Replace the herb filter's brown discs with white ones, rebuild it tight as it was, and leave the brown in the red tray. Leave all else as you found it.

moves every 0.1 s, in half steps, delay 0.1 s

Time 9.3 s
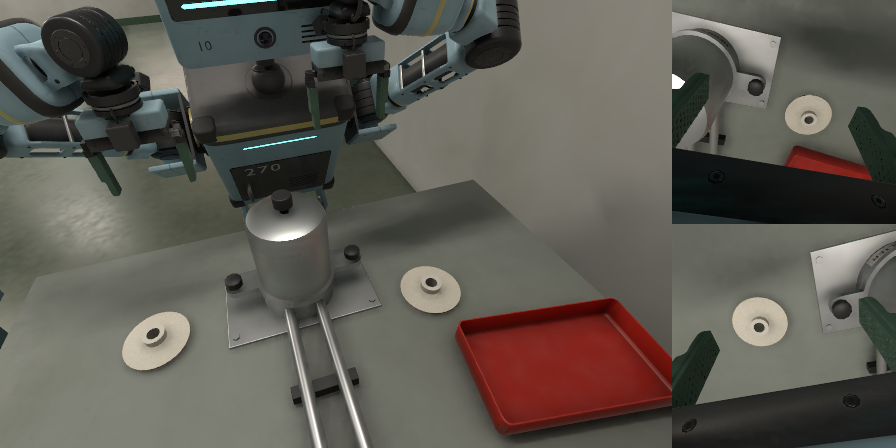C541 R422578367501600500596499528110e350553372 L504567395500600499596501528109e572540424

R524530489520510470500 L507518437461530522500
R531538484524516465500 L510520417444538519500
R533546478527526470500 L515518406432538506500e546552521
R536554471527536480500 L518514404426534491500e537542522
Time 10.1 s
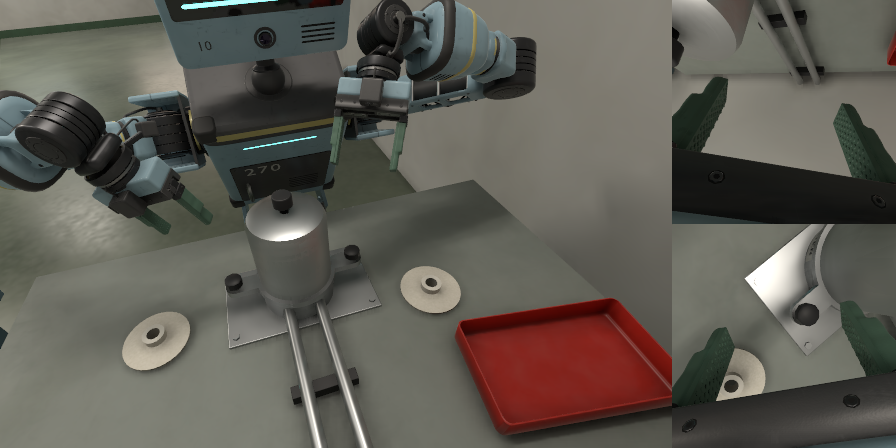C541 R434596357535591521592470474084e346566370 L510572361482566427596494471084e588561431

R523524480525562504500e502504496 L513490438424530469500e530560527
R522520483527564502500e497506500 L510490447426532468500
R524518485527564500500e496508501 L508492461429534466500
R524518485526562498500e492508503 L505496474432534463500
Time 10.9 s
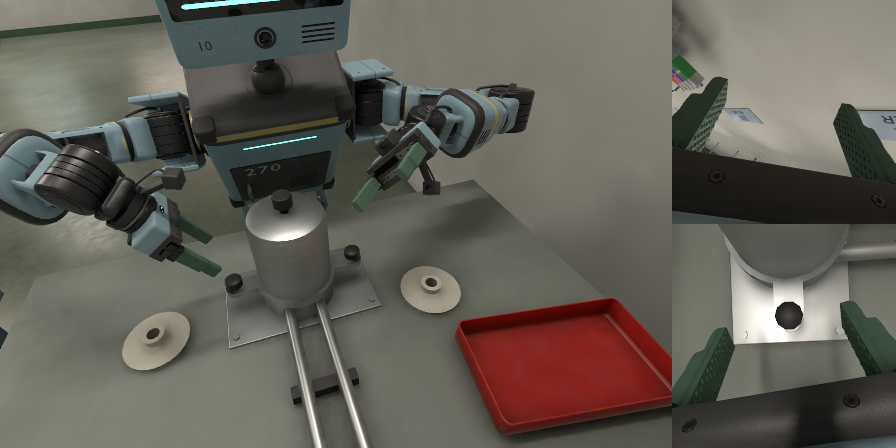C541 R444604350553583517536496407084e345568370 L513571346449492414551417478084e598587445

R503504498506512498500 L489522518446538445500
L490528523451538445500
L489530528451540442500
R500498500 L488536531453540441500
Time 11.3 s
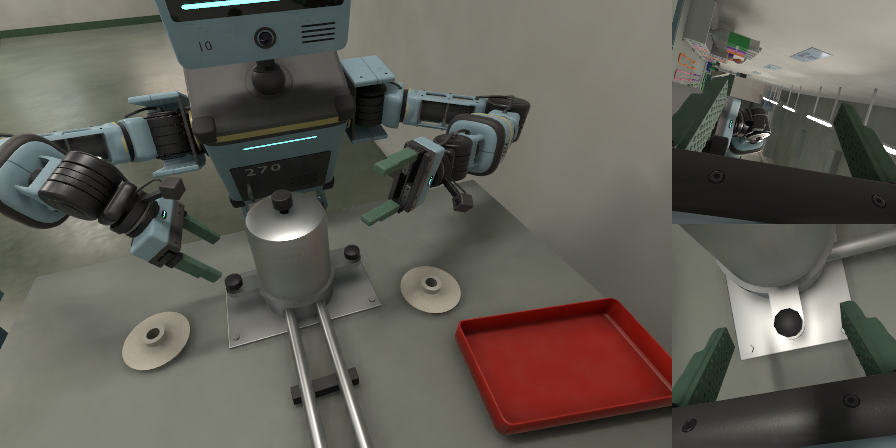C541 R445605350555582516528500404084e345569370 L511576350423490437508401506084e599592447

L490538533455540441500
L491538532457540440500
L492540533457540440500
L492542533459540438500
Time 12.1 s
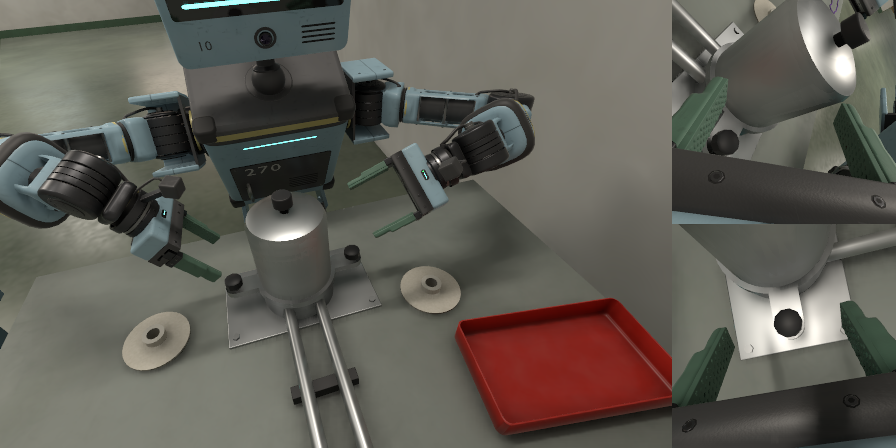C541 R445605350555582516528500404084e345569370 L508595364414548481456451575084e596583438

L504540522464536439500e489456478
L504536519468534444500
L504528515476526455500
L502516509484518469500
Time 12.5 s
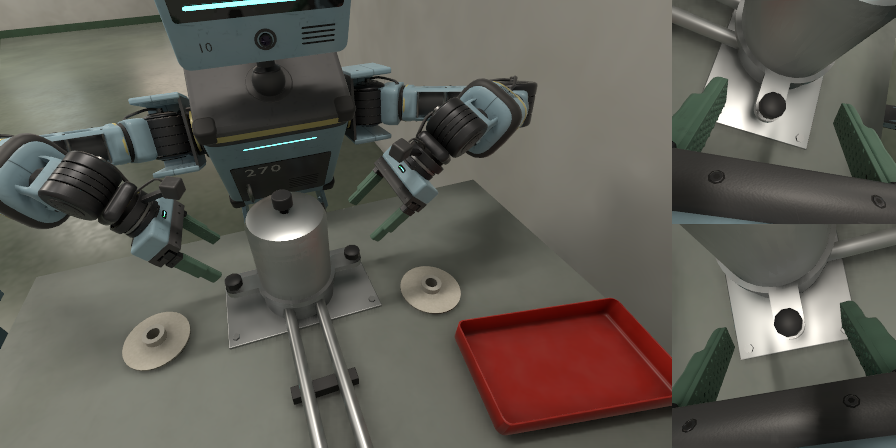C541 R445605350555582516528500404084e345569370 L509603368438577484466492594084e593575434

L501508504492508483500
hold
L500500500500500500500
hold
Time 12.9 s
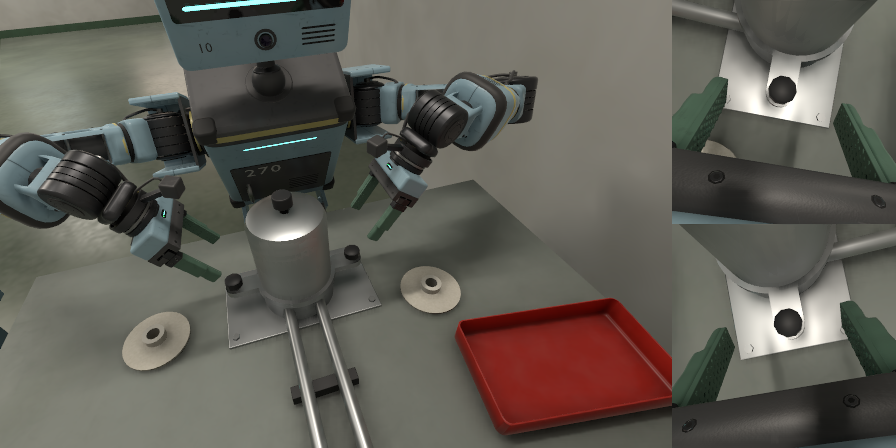C541 R445605350555582516528500404084e345569370 L509605369446582483471500596084e592574433

R502502499500502500470 L500502500501502502470
R507512502500512500500 L499516498500512500500
R514528505500524500500 L496534498500524500500
R518544504500534500500e494498505 L489554498500534500500
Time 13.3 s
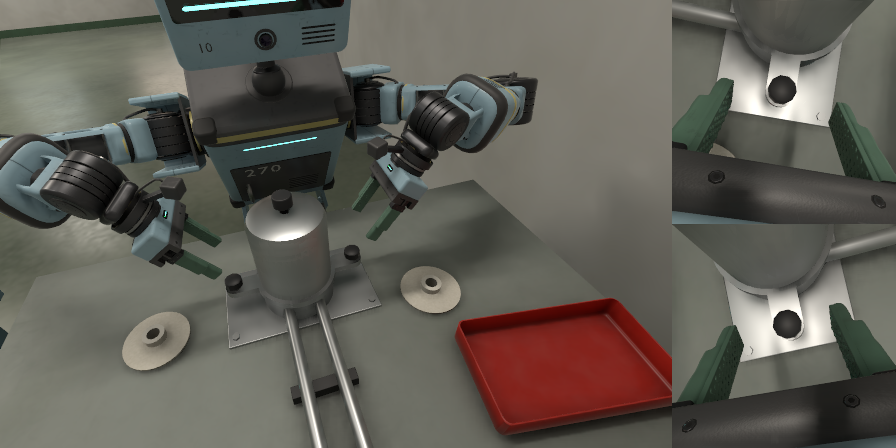C541 R446606350556582513522500403055e344570371 L509607369445582487478500597061e592576431

R519554506500538500500e497498502 L483564498500538500500
R514556505500526500500e499506498 L478560497500526500500
R507552502500512500500e504512495 L474550499500512500500
R501540502 L477534500
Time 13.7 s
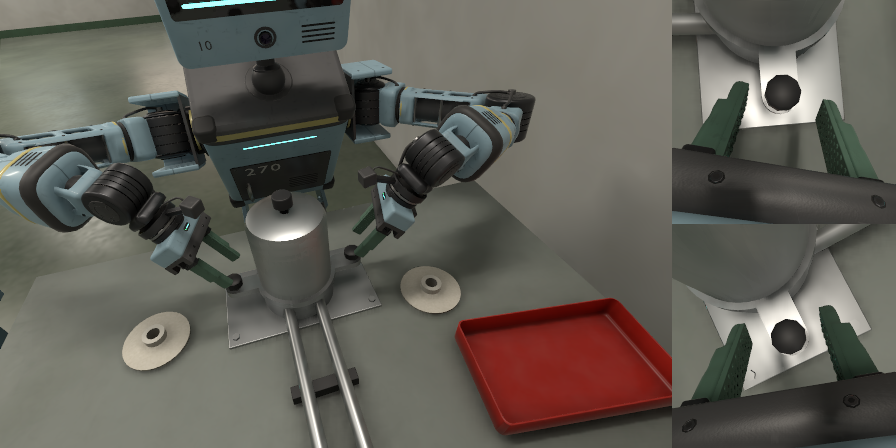C541 R449618351557582500501500400054e344570370 L505620368443582500499500600054e589582424

R498530501 L483524500
R500518500 L491512502
hold
hold
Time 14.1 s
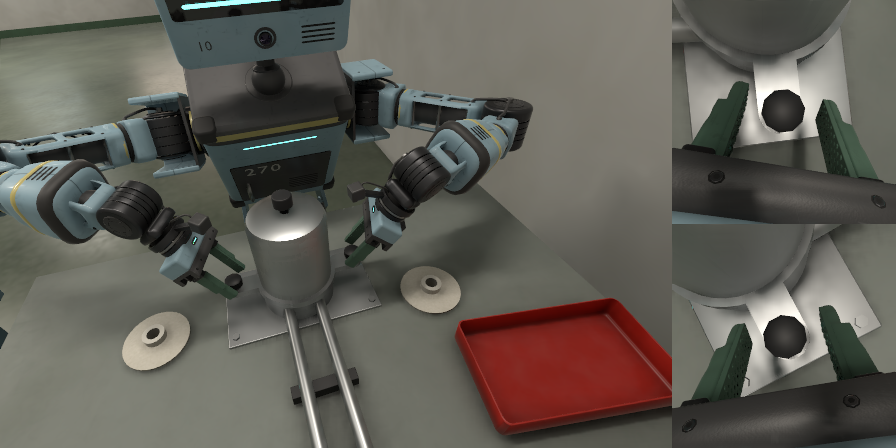C541 R450624351557582500500500400054e344572370 L502624369443582500500500600054e588584423

hold
R500498500500500500460 L500500500500500500460
R500500500500500500460 L502500499500500500460
R500500500500500500460 L502500499500500500460
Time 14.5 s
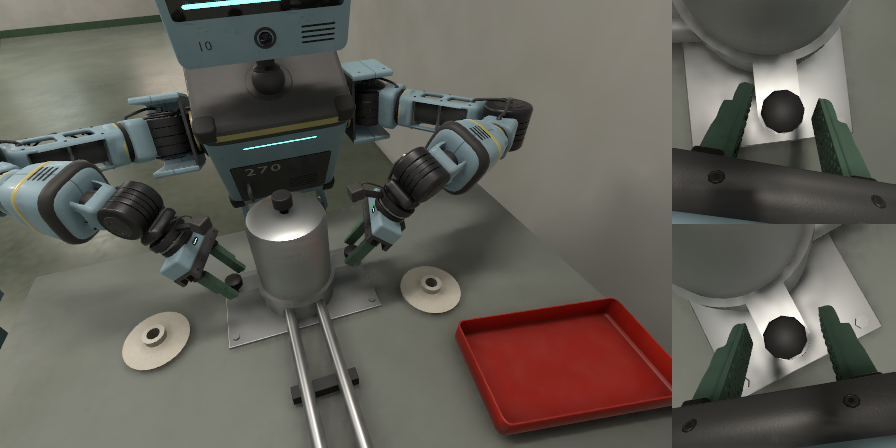C541 R450623351557582500500500400039e344572370 L502624369443582500500500600033e588584423

R500500500500500500461 L500500500500500500467
hold
hold
R500500500500494500500 L499500498500494500500
R500500500500482500500 L499502498500482500500
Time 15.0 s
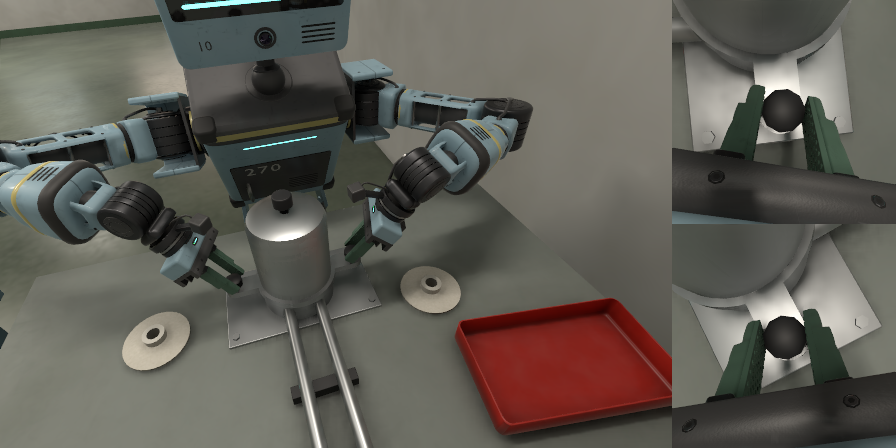C541 R450623351557582500501500400031e344572370 L502624369443582499499500600031e588584423

R498502501500468500500 L498502497500468500500
R500502503500454500500 L499504496500454500500
R500502503500446500500 L499504496500446500500
R500502503500446500500e528508477 L499504496500446500500
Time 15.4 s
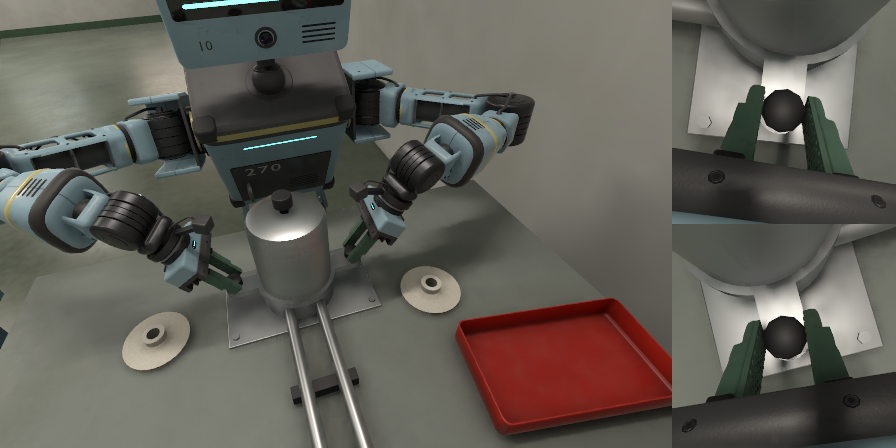C541 R449623352553582521537500407031e347575367 L502624368447582479463500593031e591582428

R500504503500454500500 L499504496500454500500
R500504500500466500500 L499504496500466500500
R500504500500480500500 L500504497500480500500
hold
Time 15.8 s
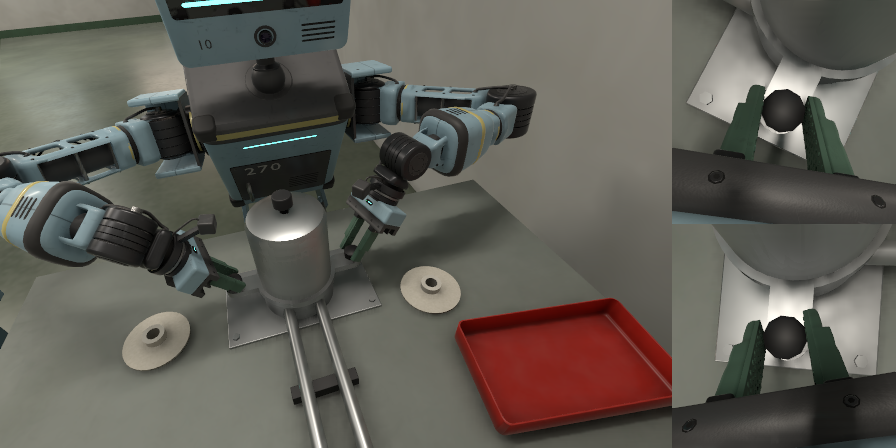C541 R449623352548582532556500417031e352576363 L502624368453582468445500583031e592579430

hold
hold
R500502497500500500510 L499504498500500500510
R500500497500500500507 L499502498500500500507
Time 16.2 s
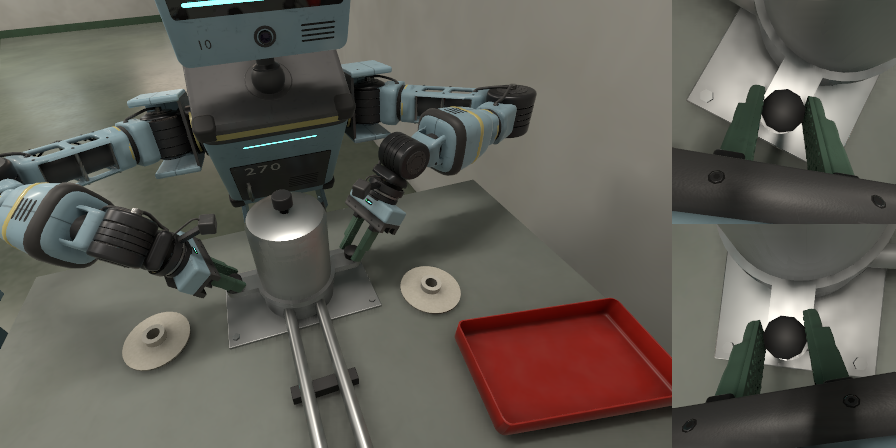C541 R449624352547582532556500417040e352576363 L502624368453582468444500583040e592579430

R500500500 L499500498
R502500503500502500500 L497498500
R517500502500510500500 L482500499500508500500
R526502498500516500500e509490496 L473502500500516500500
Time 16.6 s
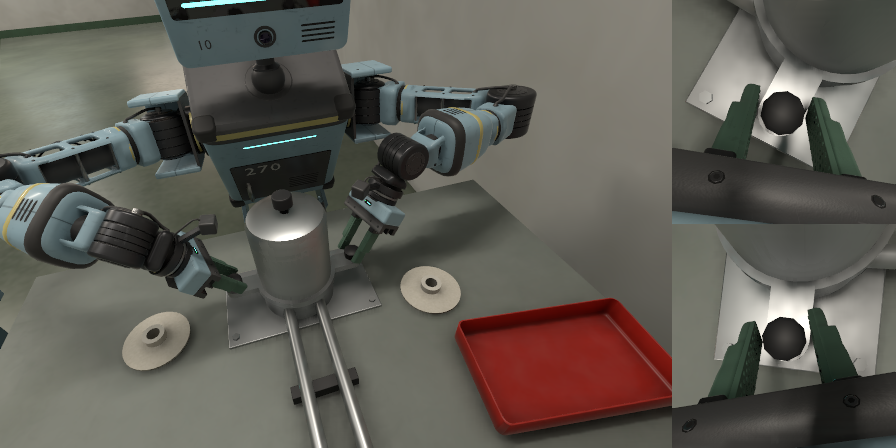C541 R451624353548582531554500416038e353576363 L501624367452582469446500584038e591579428

R492502483500520500500e484492512 L509502516500520500500
R453502468499520498500e457504530 L546502531501520502500
R452500483499520498500 L546502515501520502500
R480500510498522501500 L520502487503522500500e499500498
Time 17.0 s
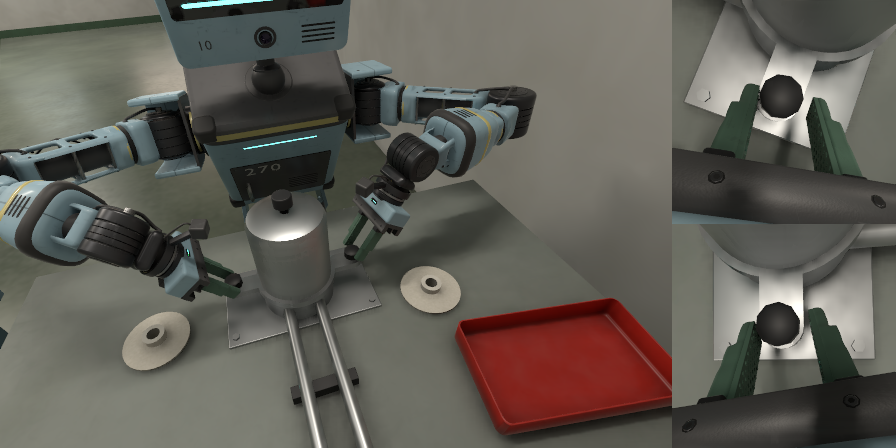C541 R445624350553582524541500409038e346576367 L506625370448582476459500591038e594582434

R524502525498520501500 L476500471500520500500
R558500524500518500500 L441500475499518498500
R550500507502510499500 L451500492499510498500
R519500486 L484500515
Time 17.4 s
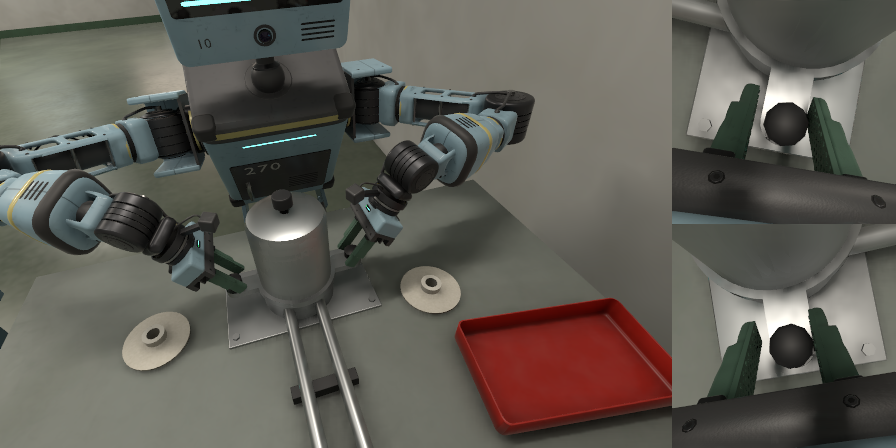C541 R453624353555582517529500404038e350573365 L498625366446582484471500596038e589581424

R472500473500500500500 L528498527
R441498475 L560498523
R447498490 L549500508501500502500
R480498513 L519500486
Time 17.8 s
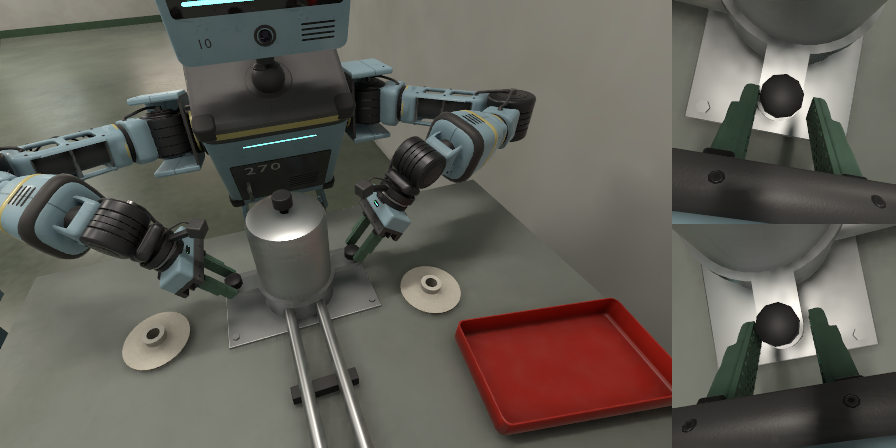C541 R445623350555582517529500404038e344575369 L506624370445582483471500596038e593582432

R526500525e513490490 L474500472e480490463
R560500523e544478469 L441500475
R550500507e543486470 L451498492
R520502487 L482498513
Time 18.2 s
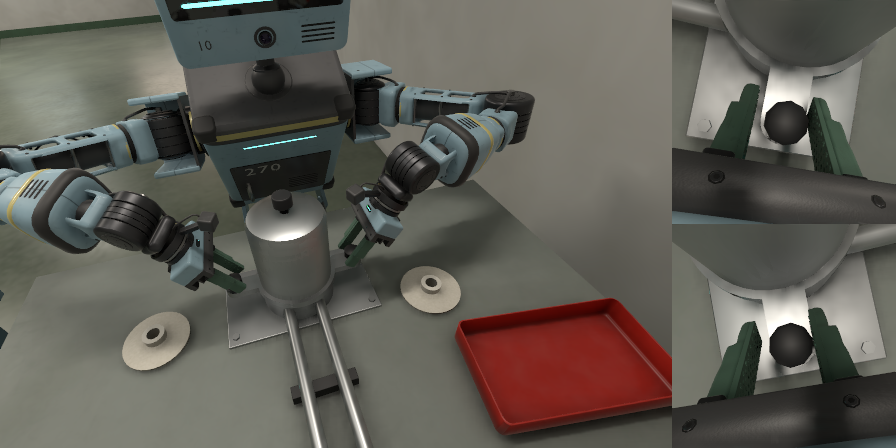C541 R453623353555582516529500404038e350573365 L498624366445582484471500596038e589580424

R474500475 L526500528
R439498476 L560498523
R447498490 L549500508
R481498512 L516500485
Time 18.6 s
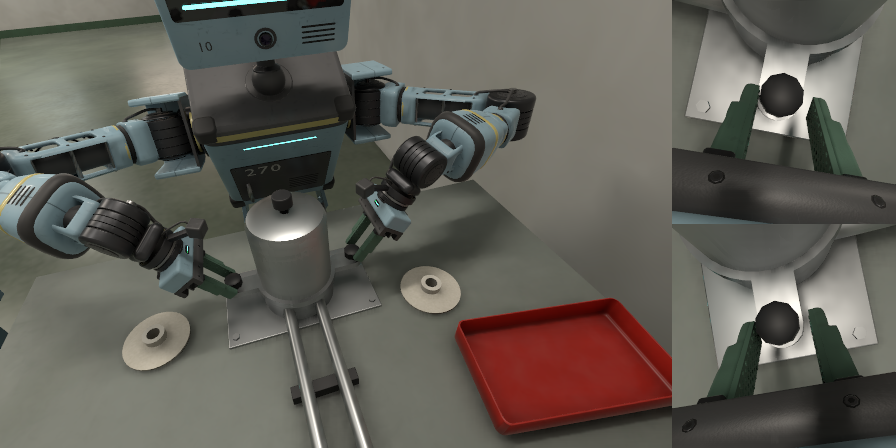C541 R445623350555582517529500404038e344575369 L506624370445582483470500596038e593582432

R526500525 L474500472
R560500523e542482469 L442500476e470488447
R553500507e544484469 L451500492
R520500487e524494485 L482500513
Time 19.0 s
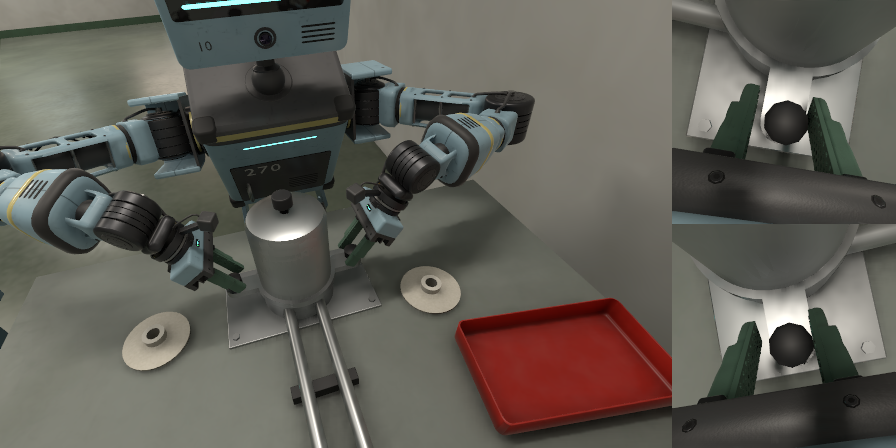C541 R453623353555582516529500404038e350573365 L499624366445582484471500596038e589580424

R472500473e483510510 L526500528
R439498476e457516530 L560498523
R447498490e458508531 L549498508
R480498513 L519500486
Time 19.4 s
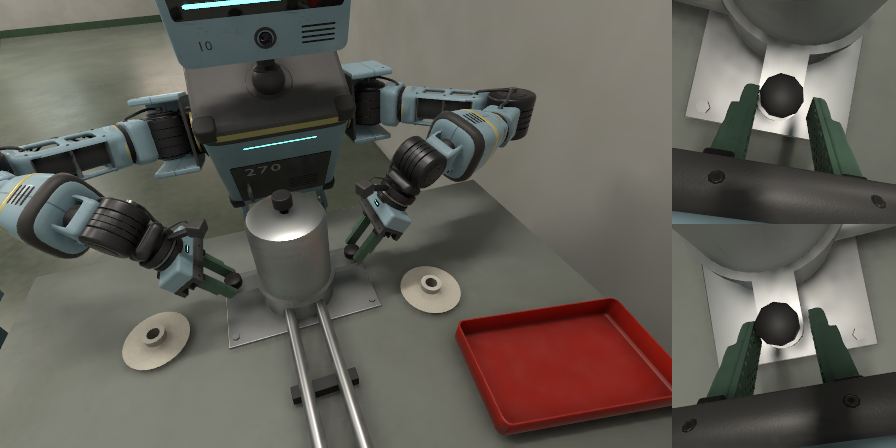C541 R445623350555582517529500404038e344575369 L506624370445582483471500596038e593581432

R528500527 L474500472
R560502523 L439500476
R553502507 L450500490
R520502487 L482500513
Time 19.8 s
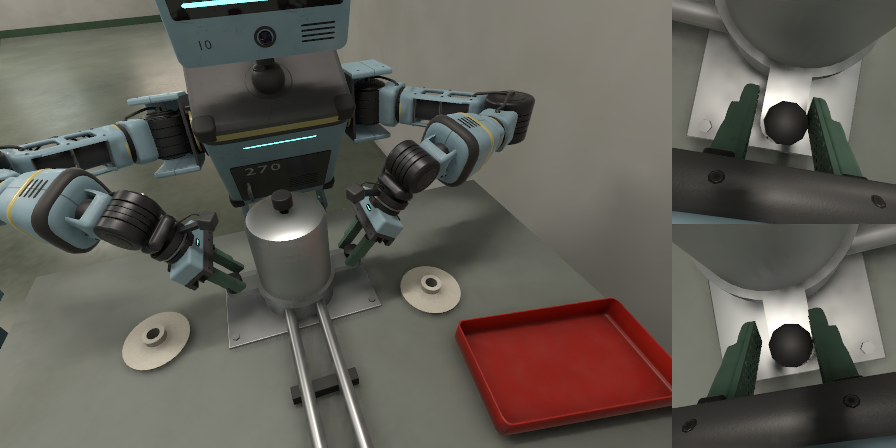C541 R453623353555582516529500404038e350573365 L498624366445582484471499596038e589581424

R474500475 L528500527
R439498476 L560498523
R446498488e457506532 L549500508
R480498513e479498518 L516500485
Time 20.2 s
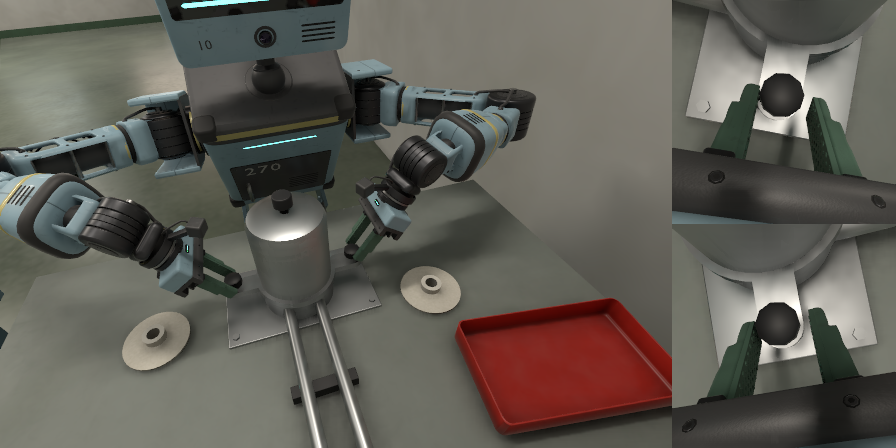C541 R445623350555582517529500404038e344575369 L506624370445582483470500596038e593582432

R528500527e513490490 L474500472e480490463
R560502523e542486469 L442500476
R553500507 L451496492
R519500486 L482496513
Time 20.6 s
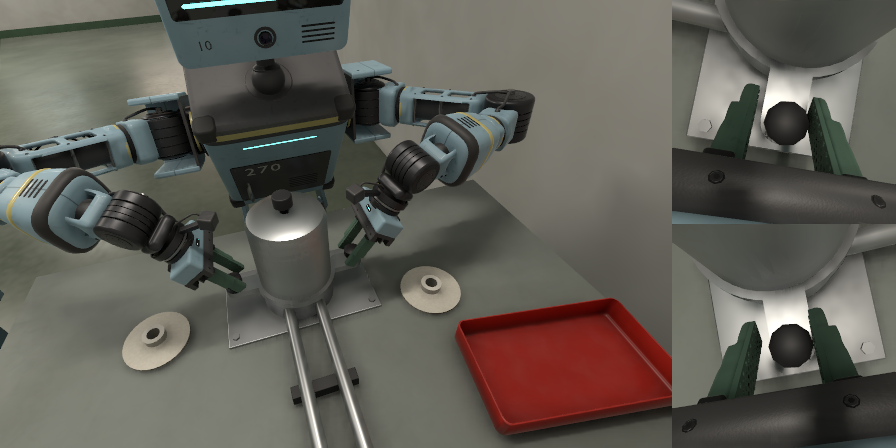C541 R453623352555582516529500404038e350573365 L498624367445582484471500596038e589580424

R474500475 L528500527
R440500477 L560500523
R448500491 L549502505
R481500514 L515502484
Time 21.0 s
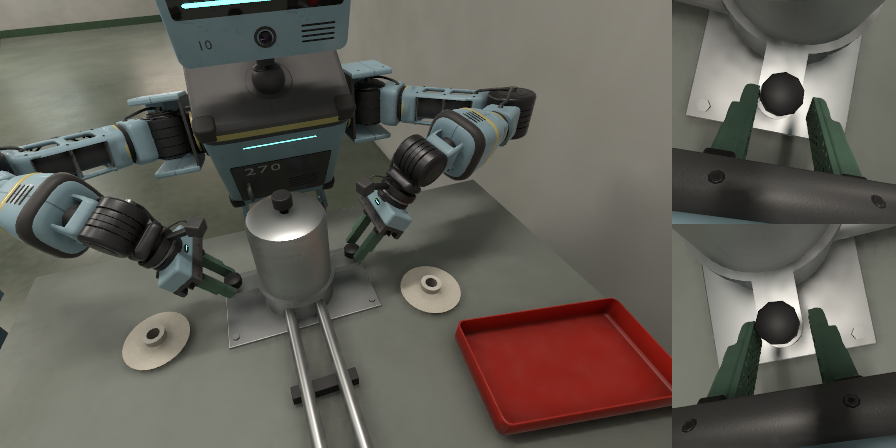C541 R445623350555582517529500404038e344575369 L507624370445582483470500596038e593581432

R528502527 L471500472
R557500522e538484471 L445500477
R533502508e524486482 L470500490
R493502490 L509500508
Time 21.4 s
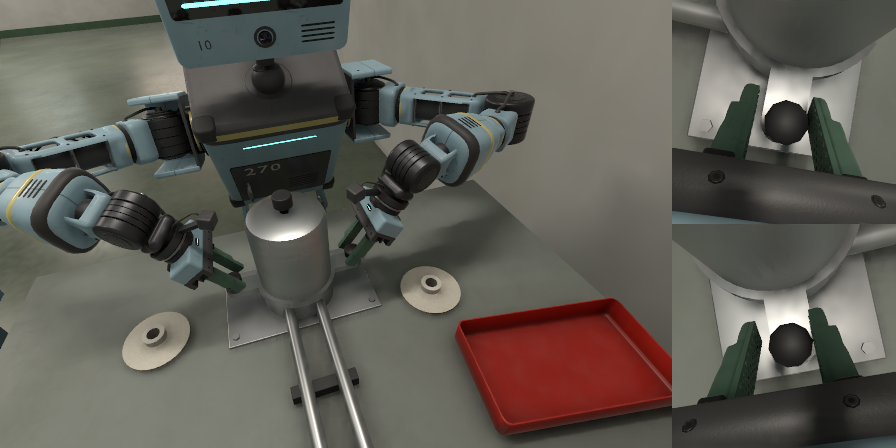C541 R451623353555582516529500404038e348573366 L500624366445582484471499596038e589581425

R483500488 L517500512
hold
hold
hold
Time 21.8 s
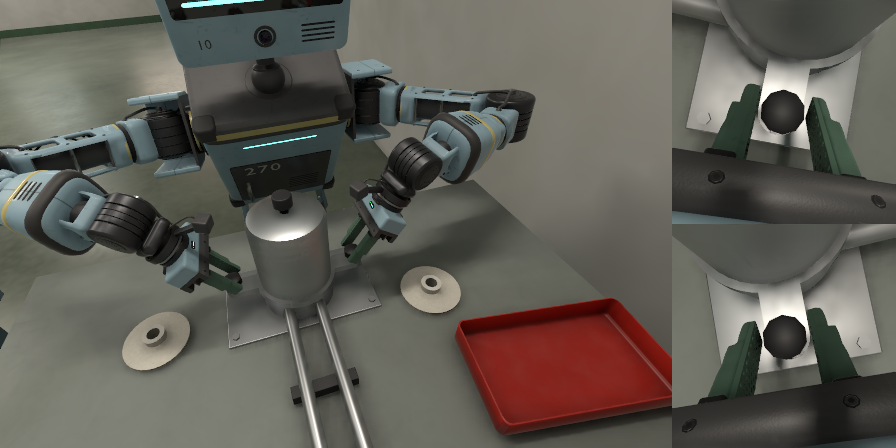C541 R449623352555582517529500404038e347574367 L502624368445582483471500596038e591581428

R500500500500500500462 L500500500500500500462
hold
hold
hold
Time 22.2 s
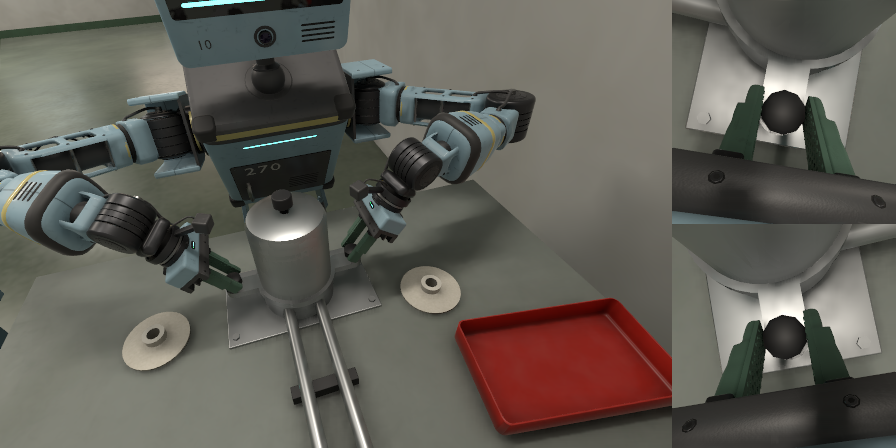C541 R449623352555582517529500404031e347574367 L502624368445582483471500596031e591581428

hold
R500498500 L500496500
R500494500 L500494500
R500492500 L500490500
R500492500 L500488500
hold
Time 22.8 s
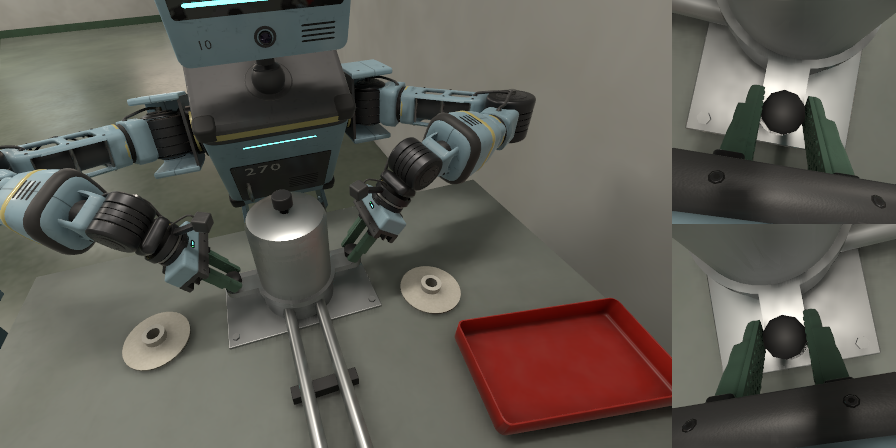C541 R449622352555582517529500404031e347574367 L502623368445582483471500596031e591580428

hold
hold
hold
hold
R498484501 L501484502
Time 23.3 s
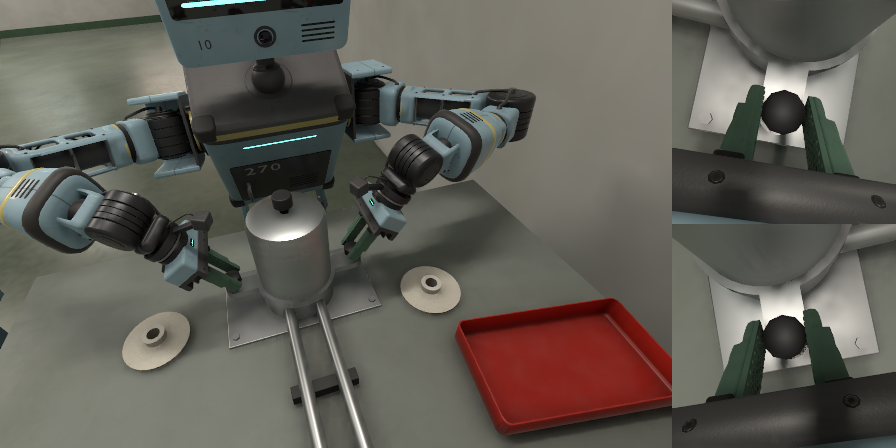C541 R449621352555582517529500404031e347573367 L502622368445582483471500596031e591580428

R498468504500496500500 L505470504
R490472517500486500500 L517474512
R482488536500472500500 L531488522
R471508554500456500500 L555508536e529502561
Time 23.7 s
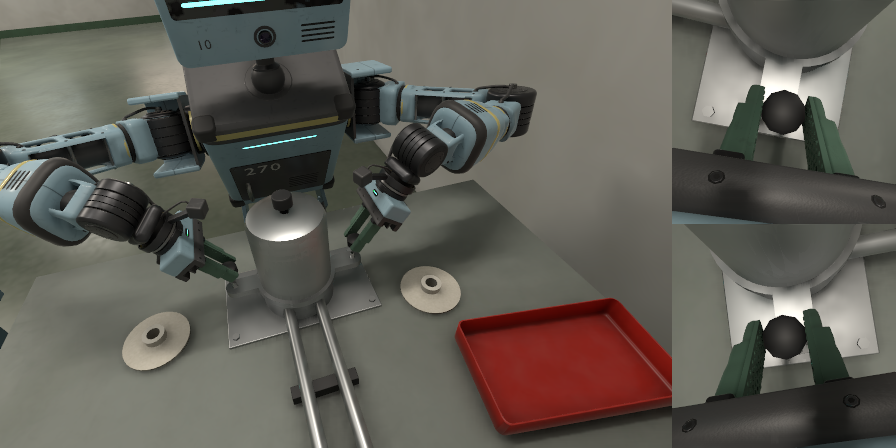C541 R447617356553582522539500408031e346573368 L506617370445582483470500596031e593579432

R460522570500444500500 L573526550
R456538581503438500500 L581542557
R451550582503436500500 L581556557
R453558578500436500500e498518497 L573562550
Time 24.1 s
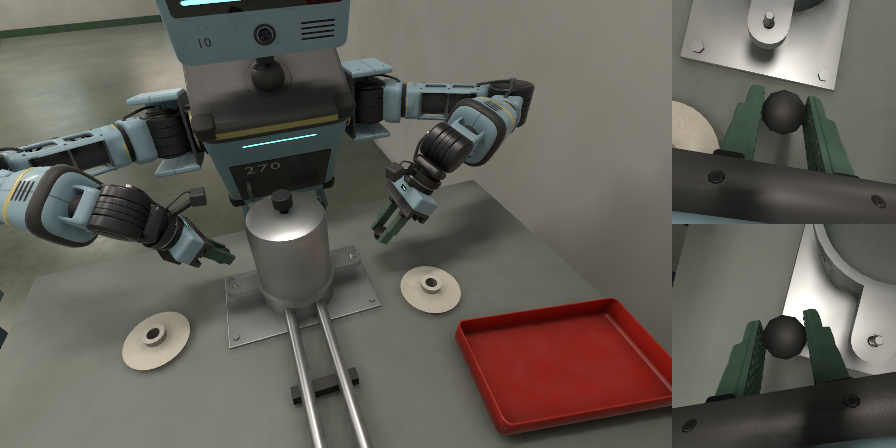C541 R438624372538582543576500434031e343578369 L522626382445582483470500596031e600584453

R456564568500442500500 L560564543
R471560544500462500500 L538556527
R484552522500482500500 L517546510
R493538508500492500500 L506534501
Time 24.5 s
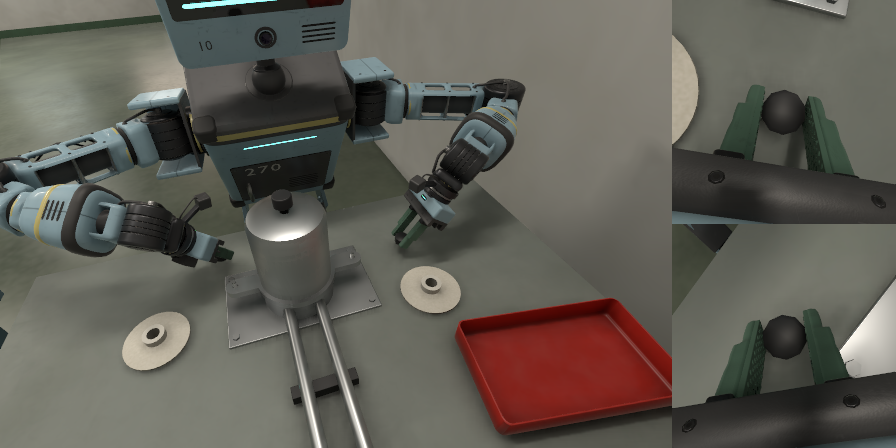C541 R431637383523582553592499460031e344582369 L531638389445582483471500596031e602588464

R498524501 L501522502
R502512499 L500512500
hold
hold
